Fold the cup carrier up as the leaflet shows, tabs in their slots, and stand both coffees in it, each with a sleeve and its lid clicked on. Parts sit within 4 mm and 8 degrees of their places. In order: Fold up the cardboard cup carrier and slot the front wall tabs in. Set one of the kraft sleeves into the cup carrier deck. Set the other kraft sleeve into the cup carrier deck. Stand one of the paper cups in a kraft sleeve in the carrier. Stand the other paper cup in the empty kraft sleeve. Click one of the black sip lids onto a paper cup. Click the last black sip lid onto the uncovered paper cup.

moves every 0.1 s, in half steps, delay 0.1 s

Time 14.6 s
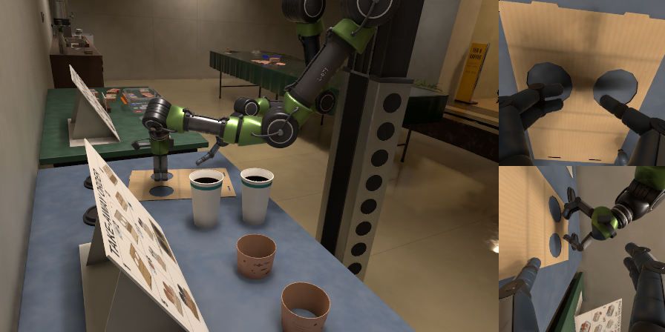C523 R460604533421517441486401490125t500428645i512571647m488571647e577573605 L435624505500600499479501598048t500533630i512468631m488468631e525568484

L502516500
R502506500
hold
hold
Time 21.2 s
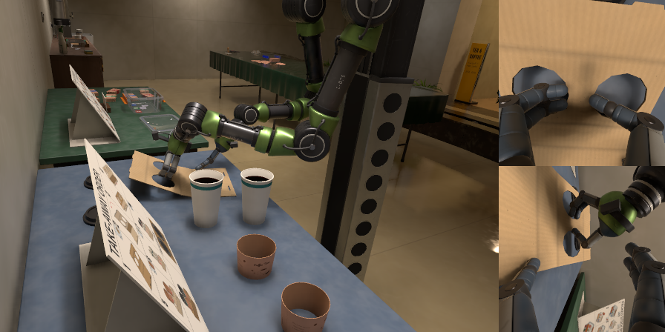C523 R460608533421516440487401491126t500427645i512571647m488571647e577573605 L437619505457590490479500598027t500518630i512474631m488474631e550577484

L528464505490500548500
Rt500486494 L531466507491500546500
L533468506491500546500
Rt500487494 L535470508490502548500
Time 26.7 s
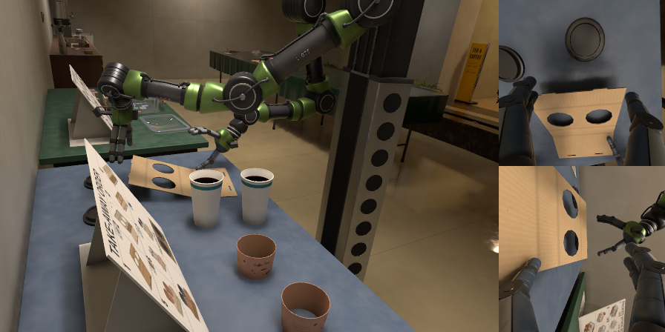C523 R460609533421516441487401491125t500429645i512571647m488571647e577573605 L406600502495600499496501600126t500575645i512426647m488426647e496543483

hold
hold
hold
hold
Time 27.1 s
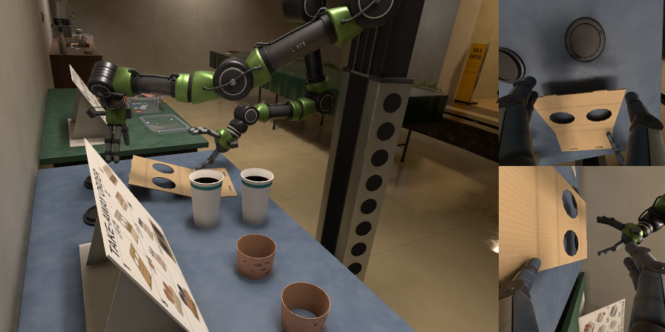C523 R460609533421516440487401491125t500428645i512571647m488571647e577573605 L405600501500600500497500600126t500575645i512426647m488426647e492537483

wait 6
Rt500484494
hold
hold
Rt500484492 L502520500501498504500
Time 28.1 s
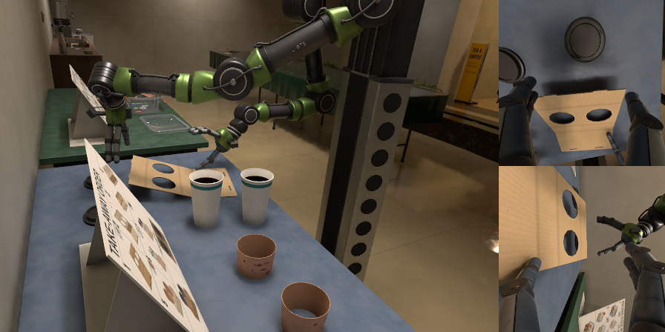C523 R460609533421516440487401490125t500428647i512571647m488571647e577573605 L405600501500600500497500600126t500575645i512426647m488426647e492537483

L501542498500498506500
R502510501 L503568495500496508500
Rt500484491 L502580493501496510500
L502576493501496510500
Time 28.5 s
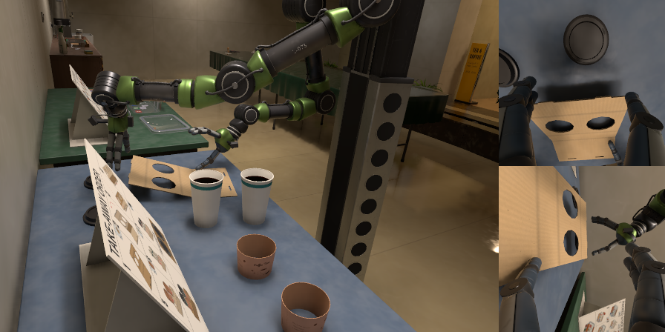C523 R460609533421516441487401490125t500429646i512571647m488571647e577573605 L405607501497600500495500600126t500575645i512426647m488426647e493539482

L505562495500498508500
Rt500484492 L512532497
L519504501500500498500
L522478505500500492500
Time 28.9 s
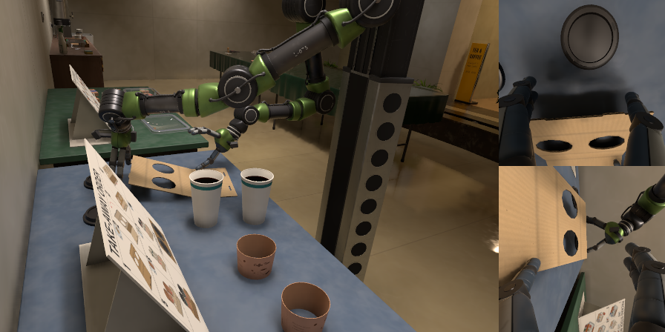C523 R460609533421516440487401491126t500428645i512571647m488571647e577573605 L406617500493600500494500600126t500575645i512426647m488426647e495541482

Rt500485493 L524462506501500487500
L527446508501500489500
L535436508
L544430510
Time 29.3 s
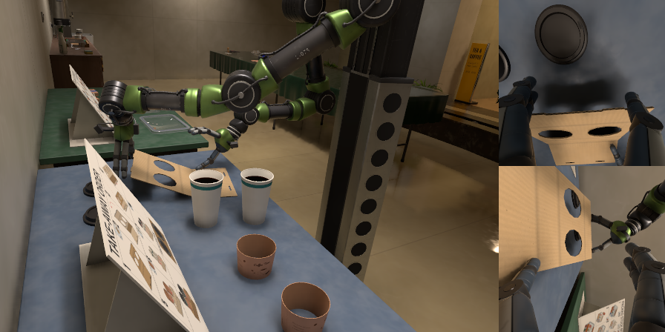C523 R460609533421516440487401491126t500428645i512571647m488571647e577573605 L410610501499600500493499600126t500575646i512426647m488426647e497544482

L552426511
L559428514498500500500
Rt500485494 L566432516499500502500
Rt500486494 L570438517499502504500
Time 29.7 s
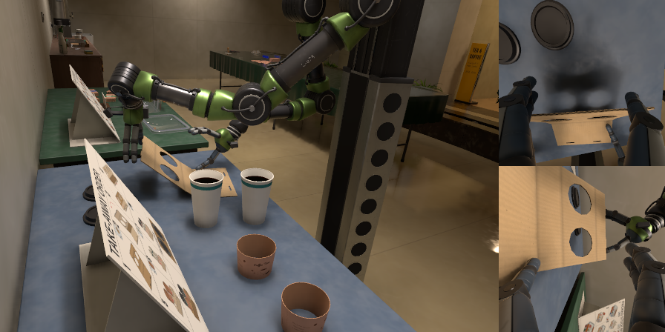C523 R460609533421516440487401491126t500428645i512571647m488571647e577573605 L418597503498600500493499600126t500575645i512426647m488426647e505553483

L575442518500502506500
R502510501 L577448520498502507500
L581452519498502507500
L584458520498502507500
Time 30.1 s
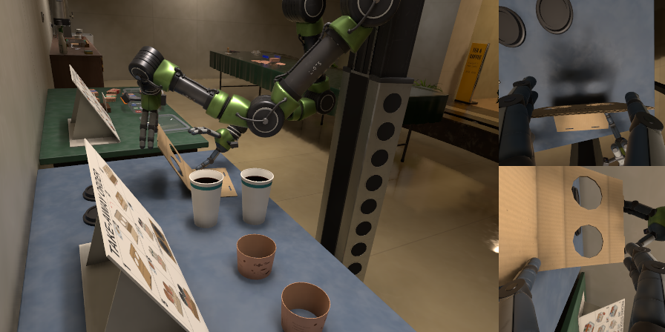C523 R460609533421516440487401490126t500428646i512571647m488571647e577573605 L430587506494600500493499600126t500575645i512426647m488426647e514561484

L586462521498502509500
L586468521498502509500
L584474520498502509500t500499500
L572480517498500507500
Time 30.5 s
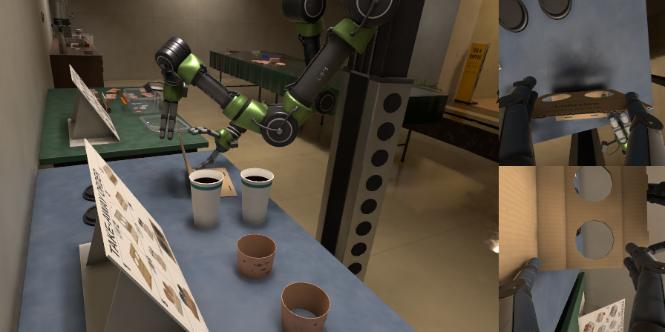C523 R460609533421516440487401490126t500428646i512571647m488571647e577573605 L444581509488599500493500600126t500575645i512426647m488426647e525568485

L559486514493500506500
L549490512489498507500
L545494513486498510500
Rt500486493 L545498513484496510500t500501500
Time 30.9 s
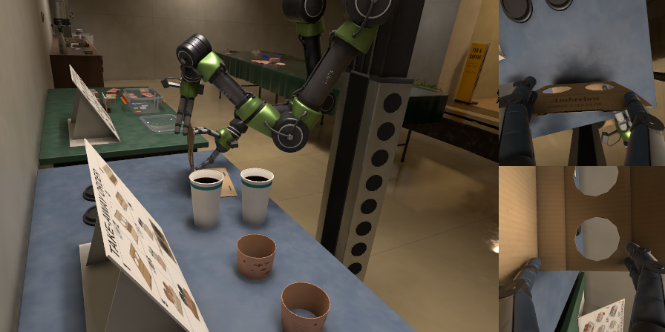C523 R460609533421516440487401490126t500428646i512571647m488571646e577573605 L454578512483598495492504600126t500574646i512426647m488426647e533572486

L547504515483494513500
L549512514483492513500t500502500
R498510500m500499501 L547520513485492512500
Rm500499501 L542526512486492510500t500503499
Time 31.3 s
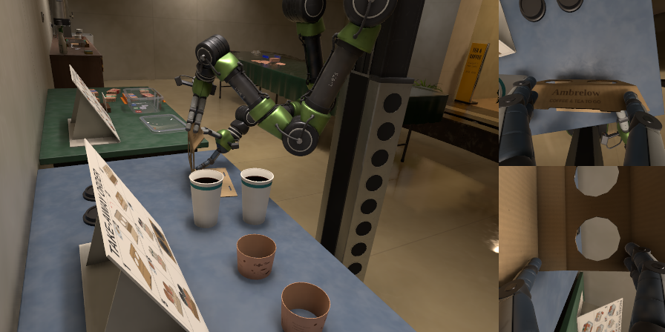C523 R460609533421514440489401491125t500429645i512571647m488571646e578573606 L460578513476596485484511598126t500574646i512426647m488426647e542575488

L538526511487492507500
R498512499t500484493m500498501 L527522510491496504500
R498512500 L516514506t500502499
R498512500 L507510502
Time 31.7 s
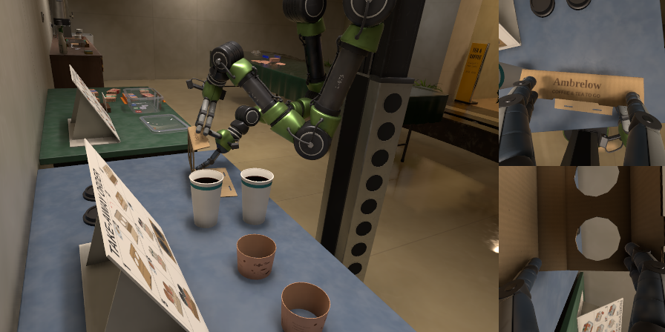C523 R460609533421514441489401491125t500429646i512571647m488571647e577573606 L466581515471593479478515596126t500576645i512426647m488426647e551577488

hold
Lt500499500
Rt500483492m500497500
Lt500498501
Lt500497501
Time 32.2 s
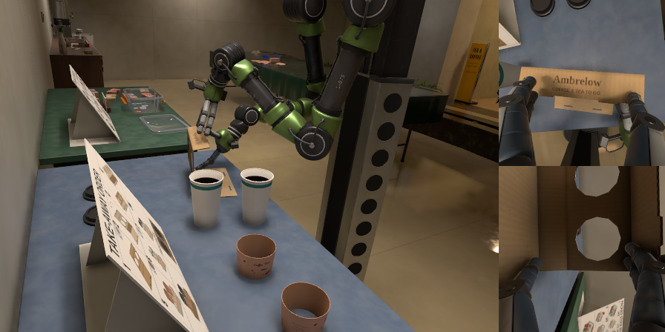C523 R460609533421515440488401490124t500430646i512571647m488571646e577573605 L466582515471593479478515596126t500578644i512426647m488426647e552577488

R500512500501498496500t500496499i500499501
R500512500501496496500t500508502i500493502m500492502 L500506498496502499500t500496501
R504512499502494493500t500518504i500485504m500485504
R506508500504496493500t500525503i500480504m500479505 Lt500496502
R511502501504498493500t500522501i500483502m500480503 L502504500
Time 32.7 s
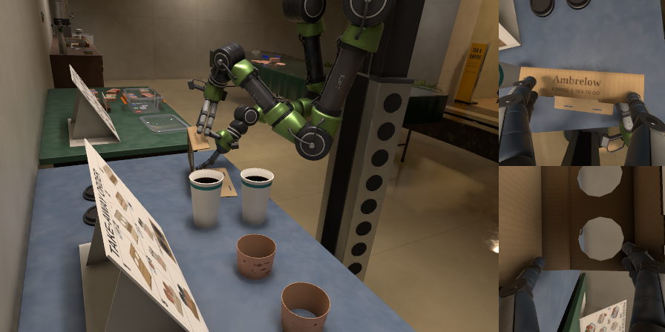C523 R460610533423517439486401490112t500437648i512565648m488567647e577573605 L466582515471593478478516596126t500577644i512426647m488426647e552578488

R515502502505500495500t500515499i500487500m500484501 L504504499t500496502
R515502502505500495500t500504498i500495498m500493499 L506504500
R513506503505500495500t500509497i500490498m500490498 Lt500495502
R511508501504500493500t500490497i500511497m500509497 L504504499
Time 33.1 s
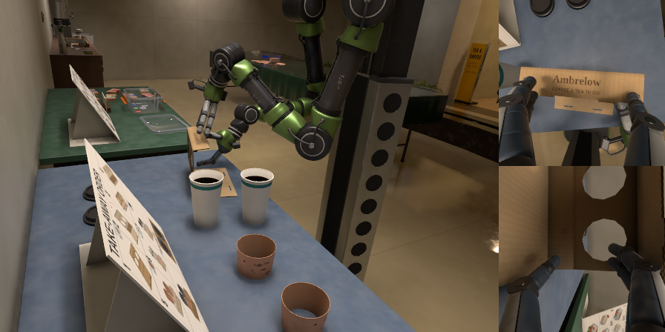C523 R462611534424521439483402487070t500459648i512547650m488547650e578573605 L466582515471593478479516596126t500576645i512426647m488426647e552578488

R509510502504500493500i500504498m500505498
R506510500506500492500i500505498m500506498
R504510501506500492500t500497500i500497499m500499499 L503504497t500495502
R504510499508498492500t500504500i500497499m500494499
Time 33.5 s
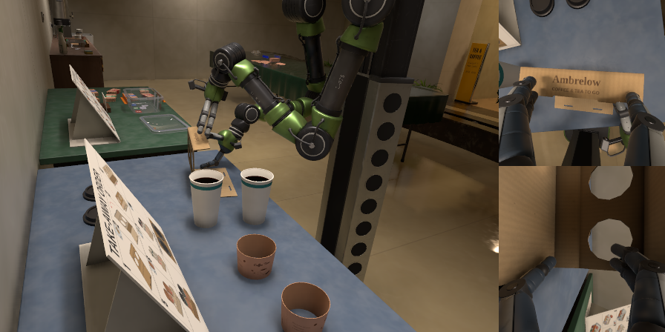C523 R464613534425526440479404484082t500451646i512550647m488550647e578573606 L466582515471593478479516596126t500576645i512426647m488426647e552578488

R504510499508500490500i500496500m500496500 Lt500495503
R502510500508500490500t500510500i500489500m500489500
R502510500508500490500t500505500i500495500m500496500 L502504500
R500510500510500489500t500502500i500498500
